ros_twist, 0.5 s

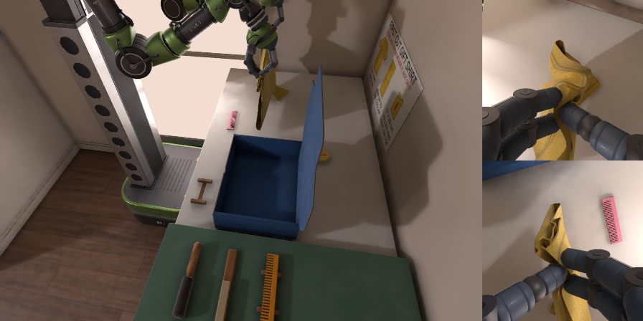R 529 -117 249, 0 0 -100, -99 13 0, 0, tips 0 -6 141, 12 7 144, -12 7 144. L 519 189 248, 0 0 -100, 98 20 0, 0, tips 0 6 142, 12 -9 145, -12 -8 144. Base. Camera 625 -883 730, -14 63 -76, 98 19 -2

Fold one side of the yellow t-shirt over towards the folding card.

right_twist: {linear: {x: -0.054, y: 0.005, z: 0.072}, angular: {x: 0.00, y: 0.00, z: -0.04}}
right_gripper: {position: 0.000}
right_thumb: {thumb_x: 0.000, thumb_y: 0.000, thumb_z: 0.000}
right_index: {index_x: 0.000, index_y: 0.000, index_z: 0.000}
right_middle: {middle_x: 0.000, middle_y: 0.000, middle_z: 0.000}
left_twist: {linear: {x: -0.052, y: 0.005, z: 0.072}, angular: {x: 0.00, y: 0.00, z: 0.04}}
left_gripper: {position: 0.000}
left_thumb: {thumb_x: 0.000, thumb_y: 0.000, thumb_z: 0.000}
left_index: {index_x: 0.000, index_y: 0.000, index_z: 0.000}
left_middle: {middle_x: 0.000, middle_y: 0.000, middle_z: 0.000}
cmd_vel: {linear: {x: 0.000, y: 0.000}, angular: {z: 0.000}}
